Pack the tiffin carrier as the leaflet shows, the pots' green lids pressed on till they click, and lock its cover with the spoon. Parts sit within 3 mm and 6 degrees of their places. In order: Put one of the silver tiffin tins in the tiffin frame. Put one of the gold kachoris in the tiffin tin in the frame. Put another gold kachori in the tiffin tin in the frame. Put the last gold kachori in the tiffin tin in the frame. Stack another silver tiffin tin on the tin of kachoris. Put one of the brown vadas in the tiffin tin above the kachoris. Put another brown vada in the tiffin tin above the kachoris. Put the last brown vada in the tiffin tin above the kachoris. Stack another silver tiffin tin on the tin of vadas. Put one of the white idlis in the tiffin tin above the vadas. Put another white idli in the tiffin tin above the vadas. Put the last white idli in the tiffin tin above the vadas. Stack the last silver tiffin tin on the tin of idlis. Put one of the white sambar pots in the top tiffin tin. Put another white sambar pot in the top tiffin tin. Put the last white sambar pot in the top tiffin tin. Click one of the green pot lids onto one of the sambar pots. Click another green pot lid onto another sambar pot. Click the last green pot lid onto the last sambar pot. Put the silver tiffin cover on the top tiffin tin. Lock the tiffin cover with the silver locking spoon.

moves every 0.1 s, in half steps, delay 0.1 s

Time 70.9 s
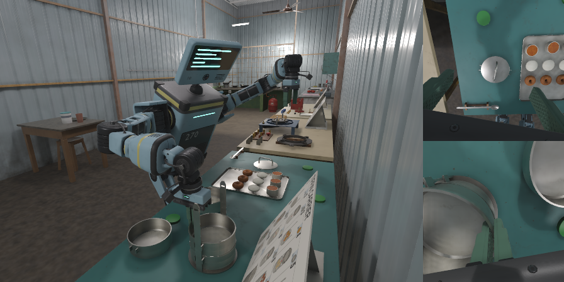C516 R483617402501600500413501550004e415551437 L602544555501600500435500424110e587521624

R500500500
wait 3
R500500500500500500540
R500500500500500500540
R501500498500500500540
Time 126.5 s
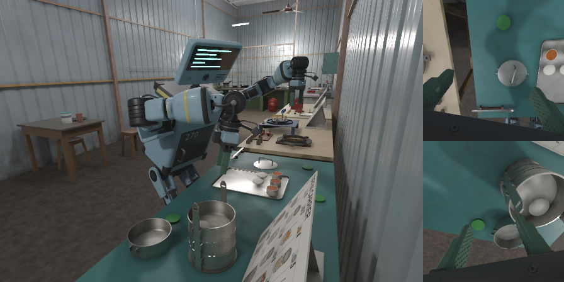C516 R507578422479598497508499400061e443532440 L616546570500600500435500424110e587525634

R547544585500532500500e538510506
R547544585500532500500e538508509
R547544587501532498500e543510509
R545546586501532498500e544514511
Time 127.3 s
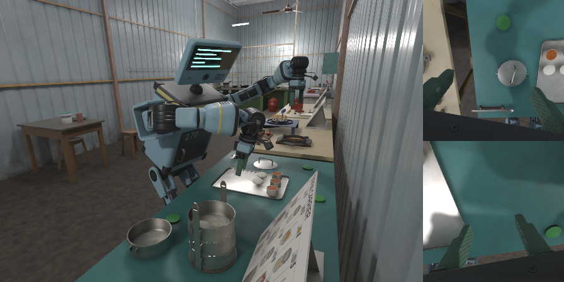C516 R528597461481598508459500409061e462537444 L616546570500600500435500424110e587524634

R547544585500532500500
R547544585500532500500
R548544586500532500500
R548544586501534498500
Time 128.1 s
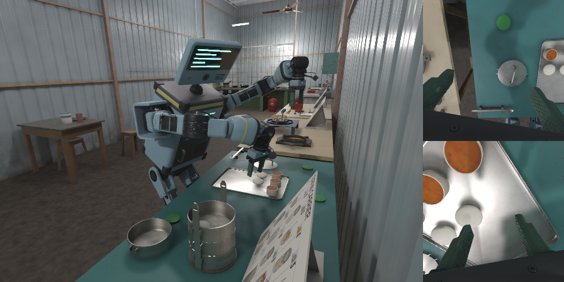C516 R549617498487598516420499440061e487549459 L616546570500600500435500424110e587524634

R522522541501516498500
R511510518
R504502505
hold
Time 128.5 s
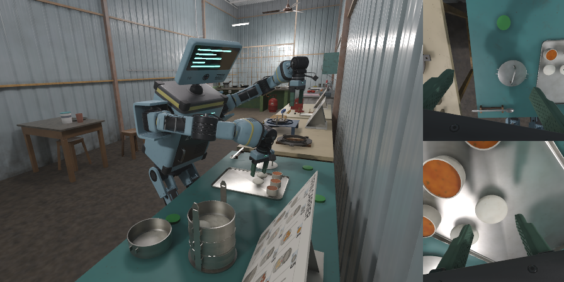C516 R554622508489598518413500450061e493552465 L616546570500600500435500424110e587524634

hold
R501522498500500500506
R501542496
R500548497
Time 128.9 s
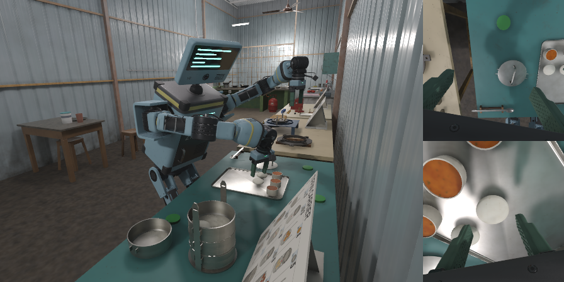C516 R555624508490598518413500450067e493553465 L616546570500600500435500424110e587524634

R500540500
R499526502498500499500
R500508500
hold
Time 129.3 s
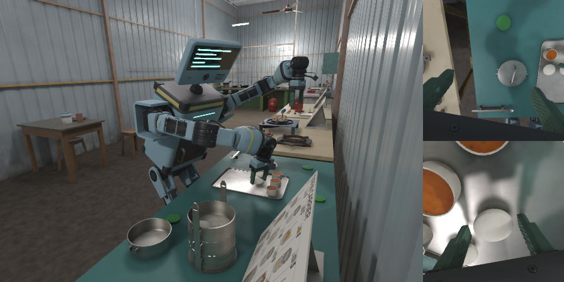C516 R554633508490598518413500450067e493558466 L616546570500600500435500424110e587524634

hold
R500500500500500500483
hold
hold
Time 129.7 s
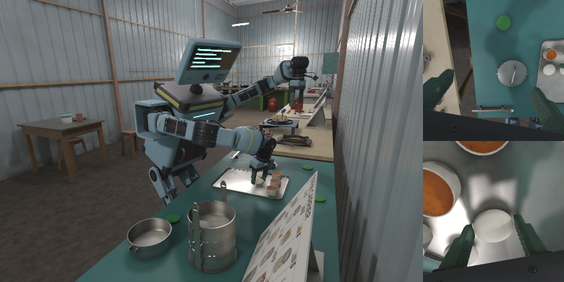C516 R554633508490598518413500450054e493558466 L616546570500600500435500424110e587524634

hold
R500490497
R498472496e496478495
R490456483500504500500e486466482
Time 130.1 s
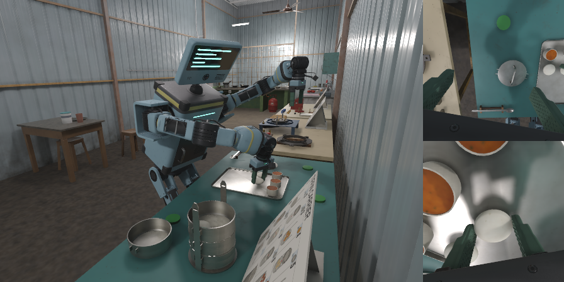C516 R554631508490598518413500450052e493558466 L616546570500600500435500424110e587524634

R477448460500508500500
R465448436502510501500
R459448424502512501500
R455452419500512500500
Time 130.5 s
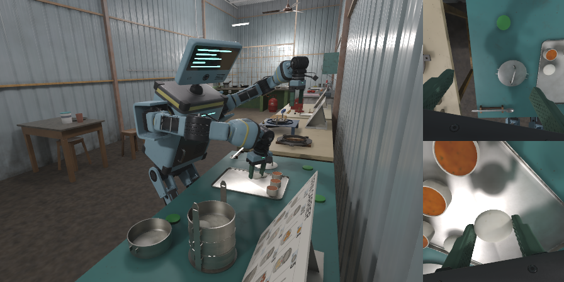C516 R549620497491598519410500456052e486551458 L616546570500600500435500424110e587525634

R457454418500512500500e436470455
R457454418500512500500e433468460
R455454419500512500500e432472464
R454454418500512503500
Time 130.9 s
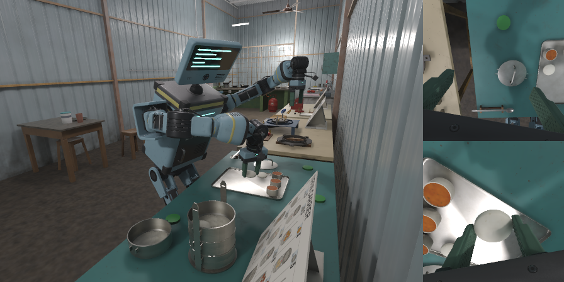C516 R539610479494598519407501464052e471544448 L616546570500600500435500424110e587524634

R455454419500512503500
R457454418500512500500
R457454418500514500500
R457452418500514500500e448480486
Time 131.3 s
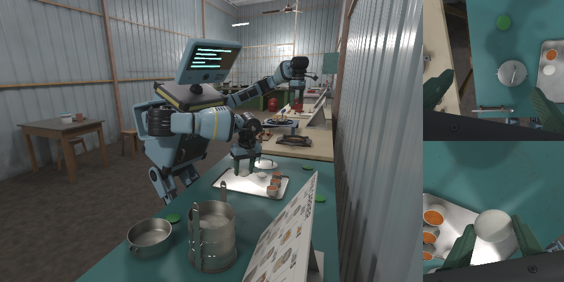C516 R529599461495598520404500474052e457540442 L616546570500600500435500424110e587524634

R457452418500512500500e450478490
R457454418499512502500
R457454418500512500500
R457454418500512500500
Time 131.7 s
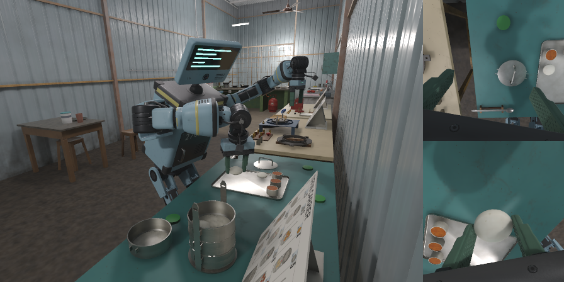C516 R519589443497598520401500483052e445537439 L616546570500600500435500424110e587524634

R457454418500512500500
R457454418499512502500e477486500
R457454418499514502500e483482502
R457454418500514500500e490480503
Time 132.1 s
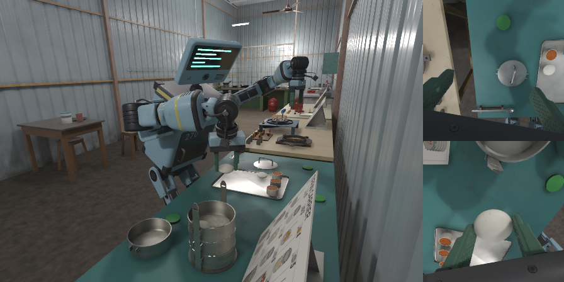C516 R509579424499598521400500493052e438535438 L616546570500600500435500424110e587524634

R457454418500512500500
R461464426499510502500
R468484436499510502500
R479516454
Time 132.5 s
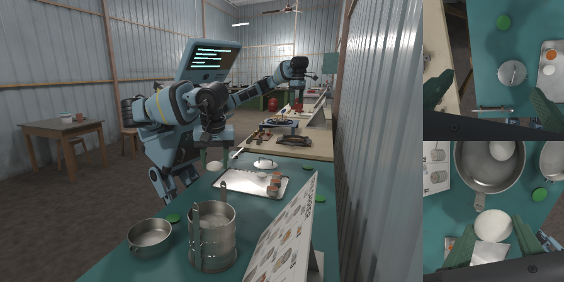C516 R500570408500598521400500502052e437531439 L616546570500600500435500424110e587524634

R489552474500504500500
R494578488
R496592495
R500586500e488530493
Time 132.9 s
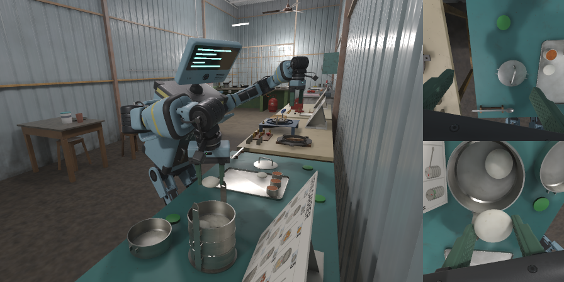C516 R497583402501598522400500505052e437536438 L616546570500600500435500424110e587524634

R502564501
R502536501
R500514500
hold
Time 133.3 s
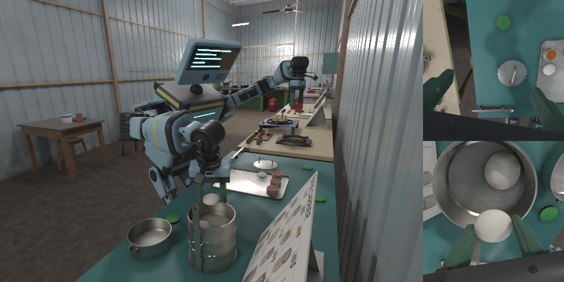C516 R497595402501598521400500505052e435542437 L616546570500600500435500424110e587524634

hold
R501520498498500499500
R501542498
R501554498
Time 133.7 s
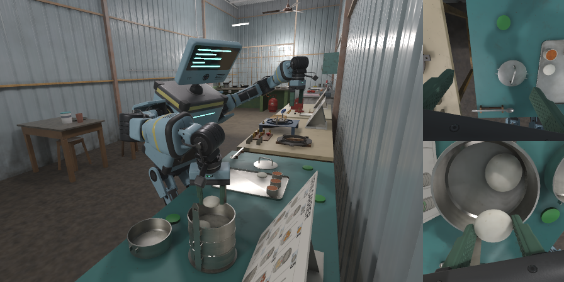C516 R497598402501598520400500505052e435542437 L616546570500600500435500424110e587524634

R501552498
R500544500
R500532500
R500516500
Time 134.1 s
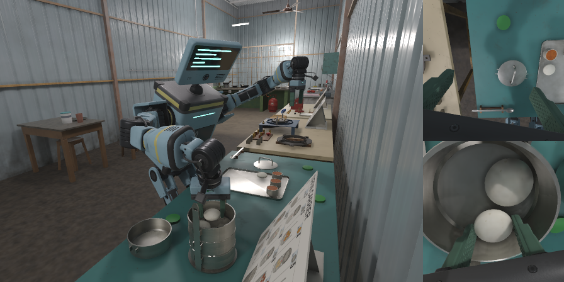C516 R497608402501598521400500505052e435547436 L616546570500600500435500424110e587524634

R500506500
hold
hold
R500502500500500500509
hold
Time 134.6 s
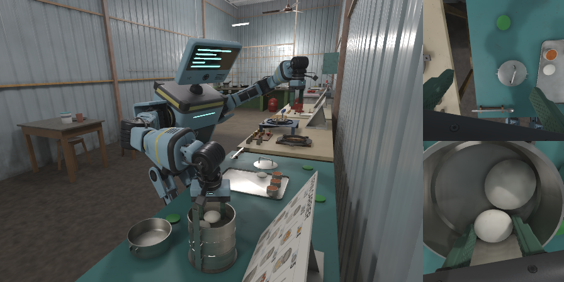C516 R497609402501598520400500505054e435548436 L616546570500600500435500424110e587524634

hold
hold
R500486500
R500464500e503480500
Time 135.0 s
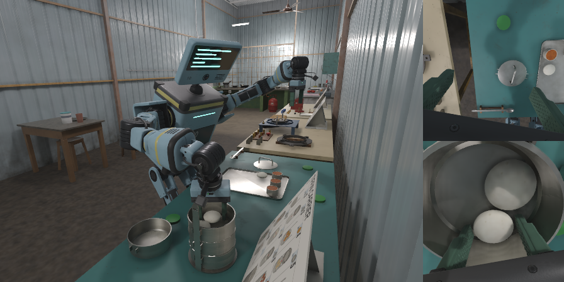C516 R497610402501598520400500505061e435548436 L616546570500600500435500424110e587524634

R500436500e502470501
R500412500e502462504
R499398502e504456505
R500396503
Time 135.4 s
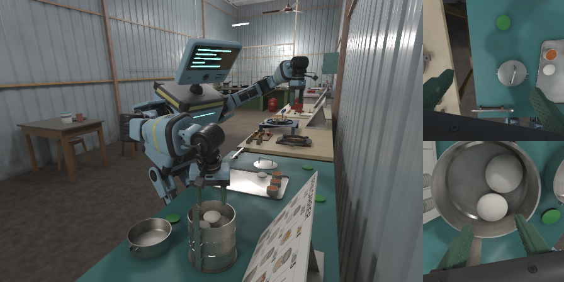C516 R497594402502598520400501505061e435543437 L616546570500600500435500424110e587524634

R504414511499494502500
R510438523499488502500
R521472543497480500500
R532502564494468501500
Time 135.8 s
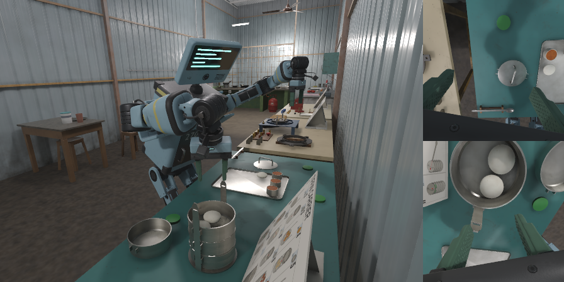C516 R499577406500598520400500498061e436535438 L616546570500600500435500424110e587524634

R538522576493460500500e503500500
R543532582494458498500e506496502
R544534585494458498500e517502500
R544536588494456498500e524508501
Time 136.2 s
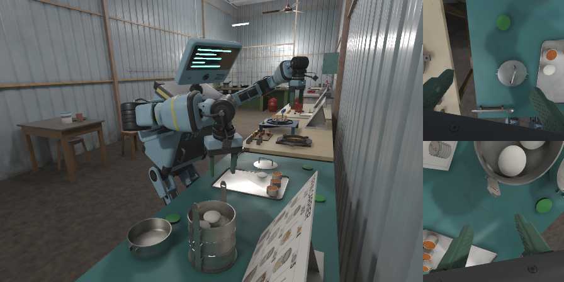C516 R508582423496599513405500469061e437534438 L616546570500600500435500424110e587524634

R545536586495456496500e530504503
R545536586495456496500
R545534586495458496500
R545536586495458496500
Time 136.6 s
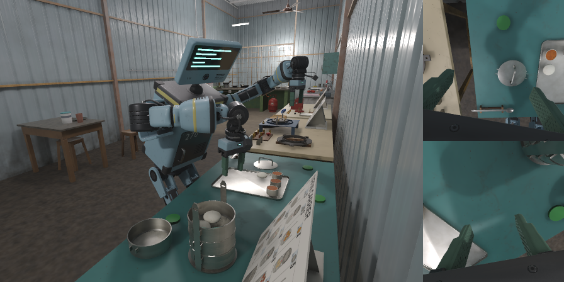C516 R518590442494600507421500439061e443535439 L616546570500600500435500424110e587524634

R547534587496456495500
R545536586496456495500e552504514
R545536586498456493500
R547534587498456493500
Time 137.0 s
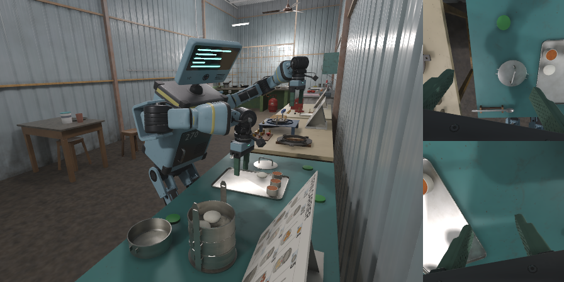C516 R529598461496600502445499416061e454537441 L616546570500600500435500424110e587524634

R547534587498456493500
R547534587498456493500e560510527
R548534586499458492500e563510532
R548534586499458492500
